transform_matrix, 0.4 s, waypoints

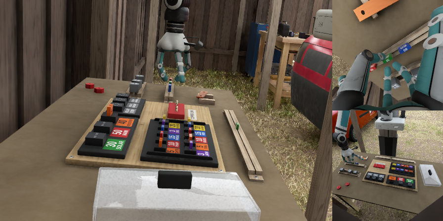R 552 -272 917, 0 0 -100, 100 -4 0, 26, tips 0 -21 146, 113 -37 129, 12 17 146, -12 17 147, -113 -37 129. Base. Camera 592 1028 1153, -3 -96 -26, -100 0 8
matrix: 0.037 0.999 0.002 0.552 0.999 -0.037 0.001 -0.272 0.001 0.002 -1.000 0.917; gripper: 0.026; thumb: 0.000 -0.021 0.146; index: 0.113 -0.037 0.129; middle: 0.012 0.017 0.146; ring: -0.012 0.017 0.147; little: -0.113 -0.037 0.129
base: 0.000 0.000 0.000

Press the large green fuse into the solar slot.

matrix: 0.036 0.999 0.000 0.554 0.999 -0.036 0.002 -0.272 0.002 0.000 -1.000 0.902; gripper: 0.027; index: 0.112 -0.036 0.130
